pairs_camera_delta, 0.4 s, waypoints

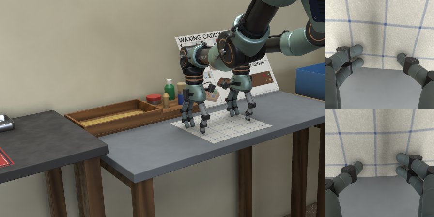R 276 19 1603, 5 96 29, -53 -22 82, 51, tips 0 -35 146, 12 33 147, -12 33 147. L 110 57 1506, 5 95 29, 53 22 -82, 52, tips 0 36 145, 12 -33 146, -12 -33 146. Base. Camera 510, -5 -96 -29

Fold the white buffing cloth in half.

R: position x=+0 y=+2 z=+1 grip=-8 thumb thumb_x=+0 thumb_y=+1 thumb_z=-1 index index_x=+0 index_y=-7 index_z=+0 middle middle_x=+0 middle_y=-7 middle_z=+0 | L: position x=+1 y=+2 z=+0 rotation rx=-0.1 ry=+0.1 rz=-0.1 grip=+1 thumb thumb_x=+0 thumb_y=+0 thumb_z=+0 index index_x=+0 index_y=-2 index_z=+0 middle middle_x=+0 middle_y=-2 middle_z=+1 | base forward=+0 left=+0 turn_left=+0.0
